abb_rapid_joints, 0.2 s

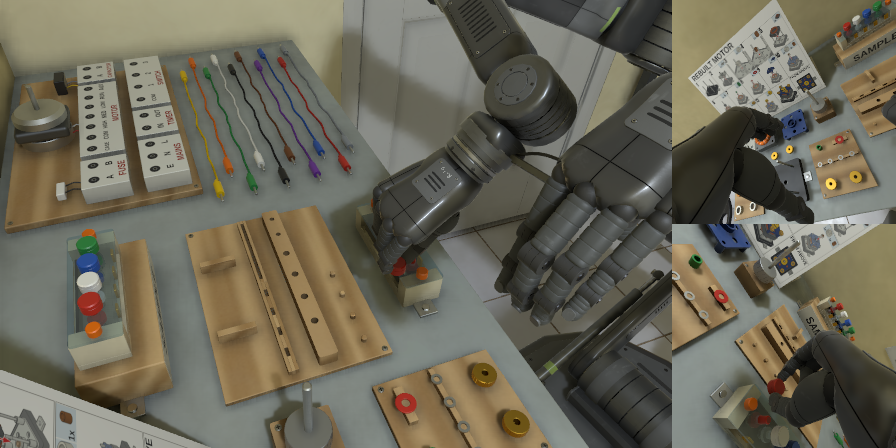R joints 123 40 -111 116 -121 77 -107, 537 -170 71, 7 -25 -96, 100 8 6, 8, tips 15 31 124, 15 61 125, 6 45 63, -10 42 56, -22 41 51. L joints 115 17 -70 93 -111 103 -110, 531 12 240, 0 0 -100, -100 0 0, 96, tips 15 12 123, 21 -106 124, 4 -106 125, -13 -107 122, -28 -104 102. Torso joints 176. Camera 825 158 517, -39 -63 -67, -86 51 2
T_ROB_R: MoveAbsJ [122.7,39.7,-111.2,116.1,-120.7,76.9,-107.3], vmax, fine, tool0;
T_ROB_R: g_MoveTo 7.6;
T_ROB_R: Set_thumb [15.2,30.5,123.7];
T_ROB_R: Set_index [15.4,61.5,125.4];
T_ROB_R: Set_middle [6.2,44.8,62.8];
T_ROB_R: Set_ring [-10.2,41.7,56.1];
T_ROB_R: Set_little [-21.7,41.4,51.1];
T_ROB_L: MoveAbsJ [115.0,16.8,-70.4,92.8,-110.9,103.1,-110.0], vmax, fine, tool0;
T_ROB_L: g_MoveTo 96.0;
T_ROB_L: Set_thumb [15.0,12.0,123.1];
T_ROB_L: Set_index [21.1,-105.6,124.2];
T_ROB_L: Set_middle [3.9,-106.2,125.3];
T_ROB_L: Set_ring [-12.6,-106.9,121.5];
T_ROB_L: Set_little [-28.2,-104.4,102.2];
Set_torso [176.2];

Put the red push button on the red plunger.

T_ROB_R: MoveAbsJ [123.9,38.8,-110.5,118.4,-117.7,84.9,-99.0], vmax, fine, tool0;
T_ROB_R: g_MoveTo 0.0;
T_ROB_R: Set_thumb [15.3,38.0,121.6];
T_ROB_R: Set_index [16.5,53.5,123.0];
T_ROB_R: Set_middle [6.1,44.9,62.7];
T_ROB_R: Set_ring [-10.0,43.2,55.4];
T_ROB_R: Set_little [-21.1,40.7,51.2];
